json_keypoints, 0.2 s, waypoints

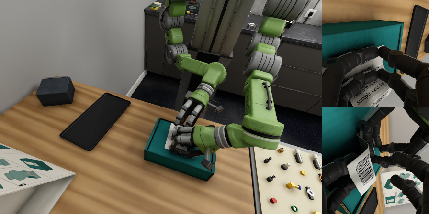R 547 -40 996, 87 -26 -41, 40 -11 91, 44, tips 18 -30 147, 18 30 147, -18 30 147, -18 -30 147. L 608 -46 971, 1 -72 -70, -1 -70 72, 0, tips 18 10 145, 18 -3 143, -18 -3 143, -18 10 146. Base. Camera 879 -53 1427, -67 -15 -73, -30 95 9
{"right": {"points": [441.9, -9.0, 1045.6, 534.2, -36.8, 967.3, 559.4, -43.8, 1025.5], "thumb": [18.2, -30.0, 147.0], "index": [18.4, 29.8, 146.8], "middle": [-18.4, 29.6, 146.9], "ring": [-18.4, -29.5, 146.6]}, "left": {"points": [607.6, 39.5, 1054.7, 608.4, -53.4, 978.1, 608.6, -39.5, 963.8], "thumb": [18.2, 10.3, 145.0], "index": [18.4, -2.6, 143.1], "middle": [-18.4, -2.6, 142.7], "ring": [-18.4, 9.8, 146.0]}, "base": [0.0, 0.0, 0.000]}

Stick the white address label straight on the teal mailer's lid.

{"right": {"points": [441.8, -8.4, 1040.2, 534.2, -36.0, 962.0, 559.3, -43.3, 1020.3], "thumb": [18.2, -30.1, 147.0], "index": [18.4, 30.2, 147.0], "middle": [-18.4, 29.7, 146.8], "ring": [-18.4, -42.0, 146.9]}, "left": {"points": [606.5, 39.5, 1045.4, 606.1, -53.8, 969.3, 606.2, -39.9, 954.9], "thumb": [18.2, 8.9, 144.5], "index": [18.4, -6.9, 145.1], "middle": [-18.4, -6.6, 144.5], "ring": [-18.4, 6.0, 144.4]}}
